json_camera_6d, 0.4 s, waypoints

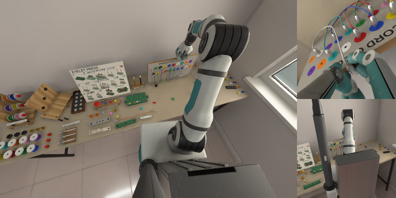R 271 -346 836, -5 31 95, -24 -93 29, 39, tips 0 28 100, 15 -5 146, 16 21 146, -16 22 147, -15 -5 147. Base. Camera 837, 0 -48 -88
{"arm": {"position": [0.271, -0.346, 0.836], "rotation": [-0.969, 0.214, -0.122, -0.241, -0.926, 0.291], "gripper": 0.039, "thumb": [0.000, 0.028, 0.100], "index": [0.015, -0.005, 0.146], "middle": [0.016, 0.021, 0.146], "ring": [-0.016, 0.022, 0.147], "little": [-0.015, -0.005, 0.147]}, "base": [0.000, 0.000, 0.000]}

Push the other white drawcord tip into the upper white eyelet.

{"arm": {"position": [0.272, -0.345, 0.838], "rotation": [-0.972, 0.203, -0.117, -0.222, -0.957, 0.185], "gripper": 0.038, "thumb": [0.000, 0.028, 0.101], "index": [0.015, -0.005, 0.147], "middle": [0.016, 0.021, 0.146], "ring": [-0.016, 0.022, 0.147], "little": [-0.016, -0.005, 0.147]}, "base": [0.000, 0.000, 0.000]}
